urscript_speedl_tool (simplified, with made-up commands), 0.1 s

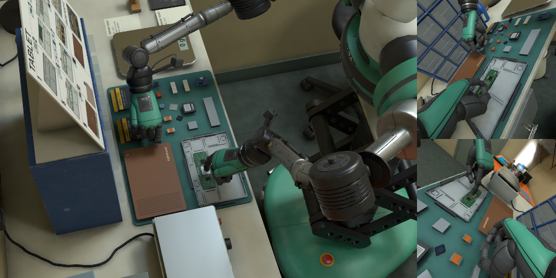R -126 1354 968, 0 100 0, 24 0 -97, 4, tips 18 33 107, 18 59 108, 6 43 68, -10 40 61, -21 39 55. L 68 1346 836, 8 100 -2, 96 -8 -25, 0, tips 32 -78 94, 27 -109 121, 5 -41 64, -10 -38 59, -22 -37 55. Base. Camera 1370, 1 82 58, 100 -1 0

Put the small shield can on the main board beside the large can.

right: speedl(in_tool([0.001, -0.001, -0.031, 0.00, 0.00, 0.00]), a=5)
right: rq_move(255)
right: set_thumb([0.000, 0.000, 0.000])
right: set_index([0.000, 0.000, 0.000])
right: set_middle([0.000, 0.000, -0.010])
right: set_ring([0.000, 0.000, 0.000])
right: set_little([-0.001, 0.005, -0.010])
left: speedl(in_tool([0.001, 0.000, -0.047, 0.00, 0.00, 0.00]), a=5)
left: rq_move(255)
left: set_thumb([0.000, 0.000, 0.000])
left: set_index([0.000, 0.000, 0.000])
left: set_middle([0.000, 0.000, 0.000])
left: set_ring([0.000, 0.000, 0.000])
left: set_little([0.000, 0.000, 0.000])
set_base([0.000, 0.000, 0.00])
